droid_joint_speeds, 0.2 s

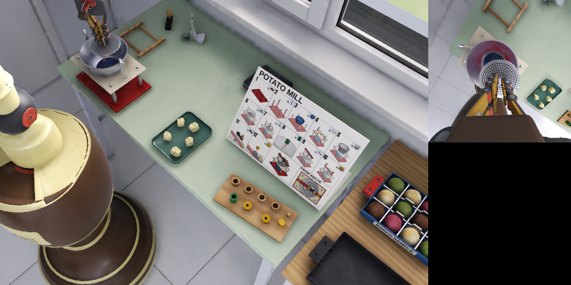R joints 3 -4 24 113 -1 47 -17, 458 -24 265, -1 -1 -100, 25 -97 1, 9. Torso joints 180. Base. Camera -400 -725 1254, 50 17 -85, 33 -94 0

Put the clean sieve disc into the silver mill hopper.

[-0.19, 0.28, 0.19, -0.08, 0.00, -0.39, 0.19, 1.00, 0.000, 0.000, 0.000, 0.00]
